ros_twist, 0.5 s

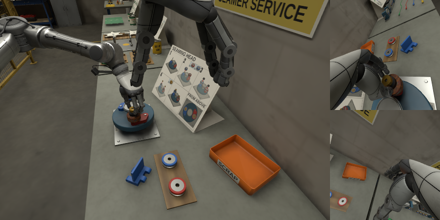R 603 116 1332, 0 0 -100, 100 0 0, 104, tips 9 -10 133, 25 112 135, 7 113 135, -11 113 131. L 474 492 1003, 0 0 -100, -68 73 0, 34, tips 14 -25 134, 26 -75 135, 7 -76 136, -11 -43 71. Camera 566 -138 1457, 5 80 -60, 100 -8 -2

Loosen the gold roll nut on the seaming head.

right_twist: {linear: {x: 0.000, y: -0.002, z: 0.000}, angular: {x: 0.00, y: 0.00, z: 0.00}}
right_gripper: {position: 0.104}
right_thumb: {thumb_x: 0.000, thumb_y: 0.000, thumb_z: 0.000}
right_index: {index_x: 0.000, index_y: 0.000, index_z: 0.000}
right_middle: {middle_x: 0.000, middle_y: 0.000, middle_z: 0.000}
right_ring: {ring_x: 0.000, ring_y: 0.000, ring_z: 0.000}
left_twist: {linear: {x: -0.002, y: -0.002, z: 0.001}, angular: {x: -0.01, y: -0.01, z: -0.73}}
left_gripper: {position: 0.034}
left_thumb: {thumb_x: 0.000, thumb_y: 0.000, thumb_z: 0.000}
left_index: {index_x: 0.000, index_y: 0.000, index_z: 0.000}
left_middle: {middle_x: 0.000, middle_y: 0.000, middle_z: 0.000}
left_ring: {ring_x: 0.000, ring_y: 0.000, ring_z: 0.000}
